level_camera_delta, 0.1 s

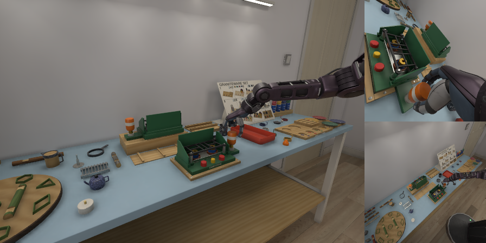R 210 268 696, 1 100 0, -88 1 48, 43, tips 12 11 105, 20 67 105, 5 67 105, -8 33 54, -18 33 49. Base. Camera 355, 0 29 96, 100 1 0

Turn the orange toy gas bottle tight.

R500499502499448500499t500501500i500500500m500501500r500501501l500501500 B500500500
